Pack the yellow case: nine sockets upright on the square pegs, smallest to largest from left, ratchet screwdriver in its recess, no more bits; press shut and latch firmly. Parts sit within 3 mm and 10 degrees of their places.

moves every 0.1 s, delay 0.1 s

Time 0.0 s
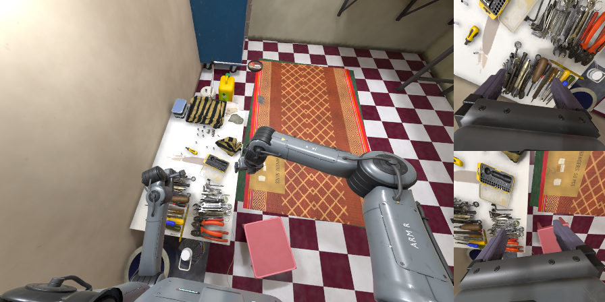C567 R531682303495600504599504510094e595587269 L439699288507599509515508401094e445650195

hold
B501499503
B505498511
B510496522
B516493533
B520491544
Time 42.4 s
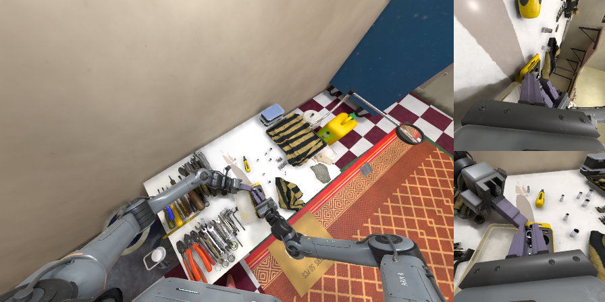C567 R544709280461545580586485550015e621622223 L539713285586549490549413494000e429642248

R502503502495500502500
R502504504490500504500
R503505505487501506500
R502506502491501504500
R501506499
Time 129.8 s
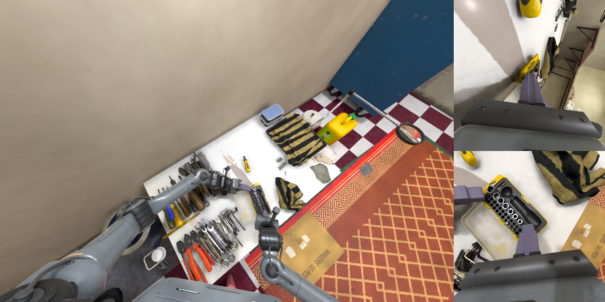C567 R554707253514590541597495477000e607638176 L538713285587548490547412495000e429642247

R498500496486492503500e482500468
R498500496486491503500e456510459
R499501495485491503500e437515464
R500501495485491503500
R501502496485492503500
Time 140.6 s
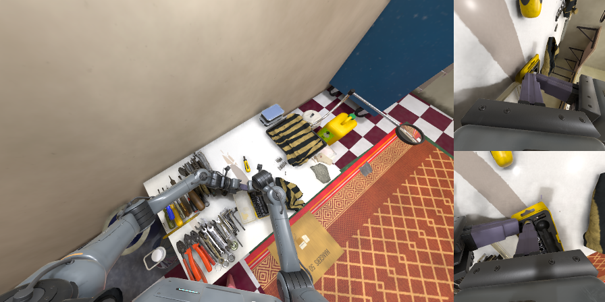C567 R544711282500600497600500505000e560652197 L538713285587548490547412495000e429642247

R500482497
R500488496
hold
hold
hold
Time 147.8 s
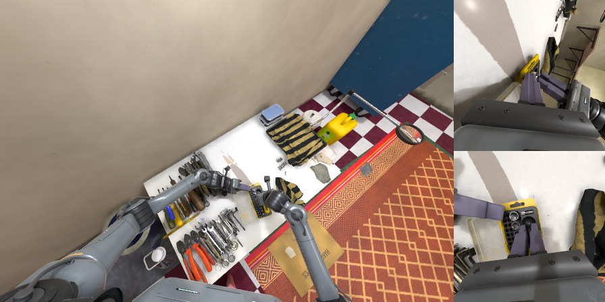C567 R552714278491596528595500530010e587648181 L538713285587548490547412495000e429642247

R500502498
hold
hold
R499500499500500500510
R499500499500500500504
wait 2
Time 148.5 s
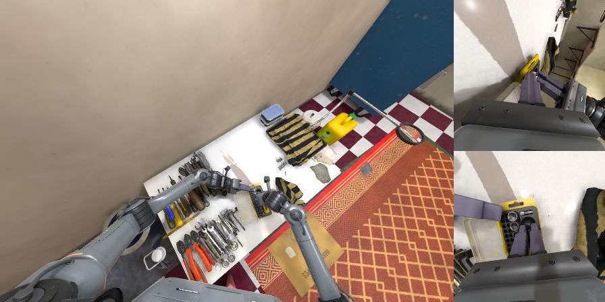C567 R552714278491595528595500530015e588648181 L538713285587548490547412495000e429642247

hold
hold
hold
hold
R499490499 L499501498500500501500
R499479499 L500492499
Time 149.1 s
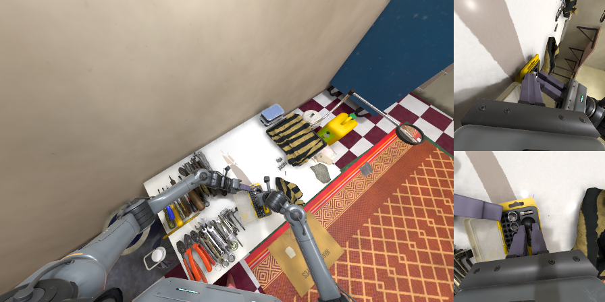C567 R552714278491596528595500530014e587648181 L538713285587548490547412495000e429642247

R499478499 L500480499500500500500
R499483500 L500474501
R500490501 L499483502
hold
hold
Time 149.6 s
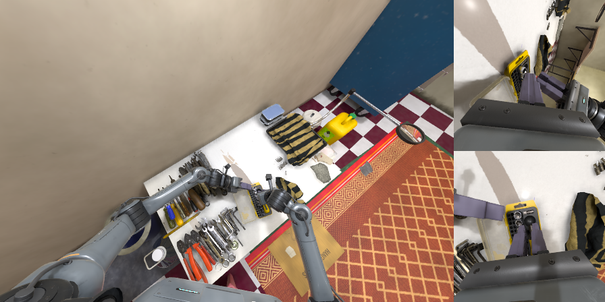C567 R552705278491595528595500530014e580649180 L538704285587548490548412495000e425642247

L502500499
hold
hold
hold
R500500501
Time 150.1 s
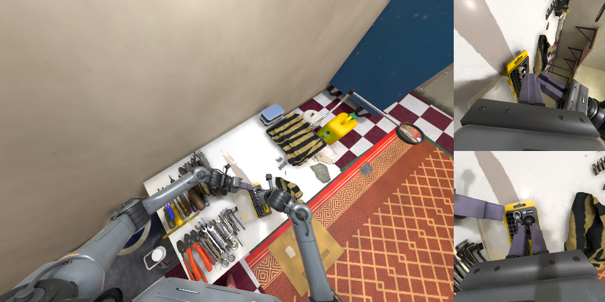C567 R552705278491596528595500530014e580649180 L538704285587548490548412495000e425642247

hold
hold
hold
R505500492506500503485e523491481 L496500495506504502530
R509500483512500505500e549478463 L493499490512507505500
R513500474515500505500e555468455 L494499485514508506500
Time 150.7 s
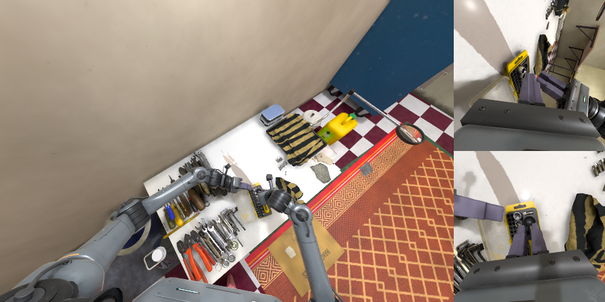C567 R554705276489593534595501530014e590645173 L537704284586551490549414488000e423641247

R514499472517500505500e544464452 L495500483514509506500
R513498473519499506500e530464452 L492499486515509506500
R512498476519499506500 L489499489515509506500
R512498476519500506500 L490500489515509506500
R513500476517500505500 L492500489515509506500
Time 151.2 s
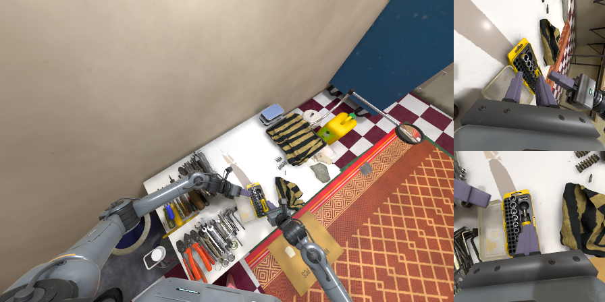C567 R560704262479576561595501531000e605627149 L533704276577563492554428456030e415639247

R511508482512500503500 L492501487515509506500
R506516491507500502500 L492502488515509506500
R500518498 L491502489515509506500
R498516501 L490502490515509506500
R499512500 L491504489515509506500
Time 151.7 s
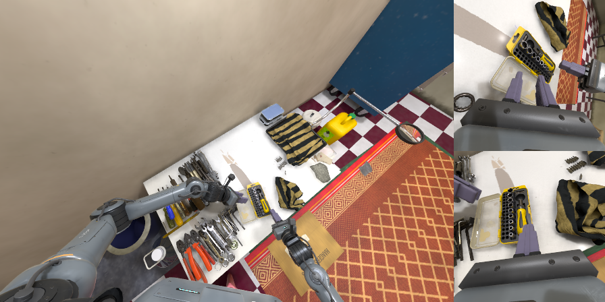C567 R564710256476564572595500532000e604625146 L528704270569573499551451429030e410637246

R501508498 L492505488515509506500
R501506497 L493505487515509506500
R501507496 L492505488515509506500
L492505488515509506500
L492505488515509506500
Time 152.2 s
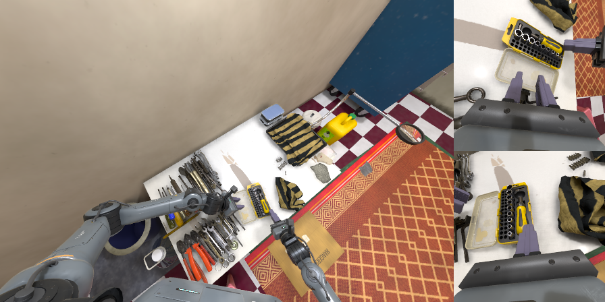C567 R564712256475563574595500532000e603625146 L524707263560579510541480411030e406636244

L493504489513508506500
L494503491511506505500
L497502495506503502500
hold
L500500499500500500500
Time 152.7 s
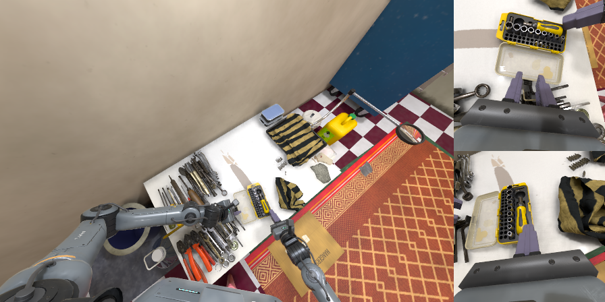C567 R564712256475563574595500532000e603625146 L521709259556581519532500405030e404636243

hold
L501501499
L501508499
L500514498
L499515498
L499512499
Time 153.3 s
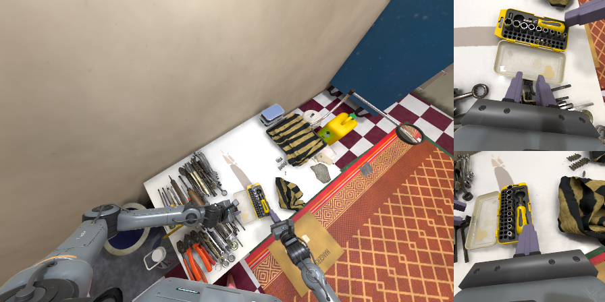C567 R564712256475563574595500532000e603625146 L521713259556581519532500405030e406637242

L500507499
hold
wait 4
L500500498
hold
hold
